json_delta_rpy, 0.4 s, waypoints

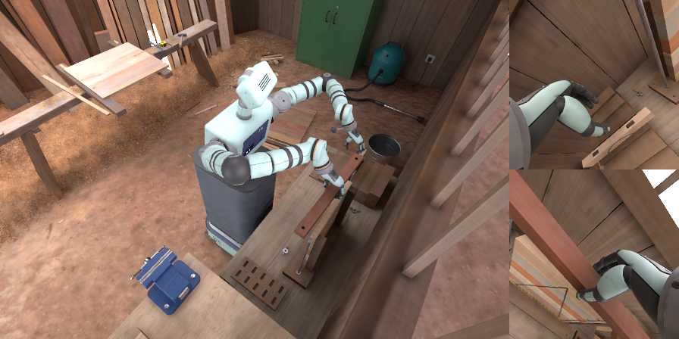R 525 -79 425, 1 0 -100, 100 0 1, 34, tips 16 15 106, 18 63 106, 3 62 108. L 477 290 306, 1 0 -100, -100 0 -1, 41, tips 12 -13 104, 18 -66 105, 3 -66 105. Base. Camera 649 -737 1286, -38 51 -77, 80 59 0

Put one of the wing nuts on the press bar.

{"right": {"position": {"x": 11.3, "y": 0.1, "z": -5.6}, "rotation": {"roll": -0.1, "pitch": 0.5, "yaw": 0.0}, "grip": 0.24, "thumb": {"thumb_x": 0.1, "thumb_y": 25.1, "thumb_z": -5.7}, "index": {"index_x": 0.3, "index_y": -11.2, "index_z": -2.1}, "middle": {"middle_x": 0.5, "middle_y": -12.0, "middle_z": -3.5}}, "left": {"position": {"x": 10.0, "y": -0.3, "z": -5.5}, "rotation": {"roll": 0.0, "pitch": 0.5, "yaw": 0.0}, "thumb": {"thumb_x": 0.1, "thumb_y": 0.0, "thumb_z": 0.0}, "index": {"index_x": 0.0, "index_y": 0.2, "index_z": 0.0}, "middle": {"middle_x": -0.1, "middle_y": -0.1, "middle_z": -0.1}}, "base": {"forward": 0.1, "left": -0.1, "turn_left": 0.0}}
